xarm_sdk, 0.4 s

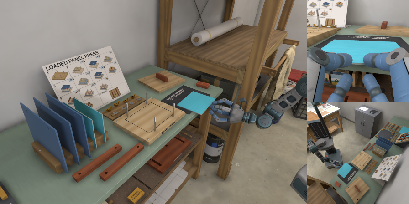R 636 267 3, 71 70 0, 50 -50 -70, 32, tips 0 -25 157, 25 0 158, 0 25 158, -25 0 158. Base. Camera -203 893 666, 80 -26 -54, -29 -96 2
arm.set_servo_cartesian([636.4, 266.6, 3.5, -89.9, -45.3, -45.3])
arm.set_gripper_position(168)
arm.move_thumb(0.0, -25.3, 157.3)
arm.move_index(25.3, 0.0, 157.6)
arm.move_middle(0.0, 25.4, 157.7)
arm.move_ring(-25.3, 0.0, 157.6)
base.move(0.0, 0.0, 0.0)

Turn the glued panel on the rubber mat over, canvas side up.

arm.set_servo_cartesian([655.1, 285.6, 3.4, -90.0, -45.3, -45.4])
arm.set_gripper_position(111)
arm.move_thumb(0.0, -20.3, 157.3)
arm.move_index(20.3, 0.0, 157.6)
arm.move_middle(0.0, 19.4, 157.7)
arm.move_ring(-20.3, 0.0, 157.6)
